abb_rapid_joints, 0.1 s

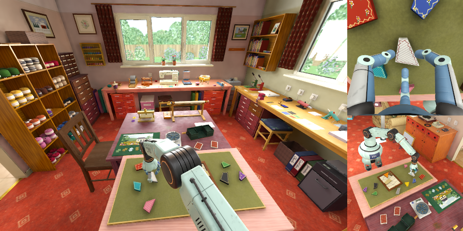R joints -26 65 55 -2 56 151, 593 289 50, -1 0 -100, -56 -83 1, 48, tips 0 -33 147, 28 16 147, -28 16 147. Torso joints 317. Base. Head -6 30. Camera 59 201 794, 86 -9 -50, -10 -99 0
MoveAbsJ [-25.5,64.9,55.5,-2.2,56.1,150.5], vmax, fine, tool0;
g_MoveTo 48.3;
Set_thumb [0.0,-32.6,147.1];
Set_index [27.6,15.7,146.8];
Set_middle [-27.8,15.9,146.9];
Set_torso [316.8];
Set_base [0.0,0.0,0.0];
Set_head [-5.9,29.8];

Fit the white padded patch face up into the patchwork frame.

MoveAbsJ [-25.5,64.8,55.7,-2.1,55.6,150.5], vmax, fine, tool0;
g_MoveTo 48.5;
Set_thumb [0.0,-31.9,147.0];
Set_middle [-27.7,15.9,147.0];
Set_base [0.1,0.0,0.0];
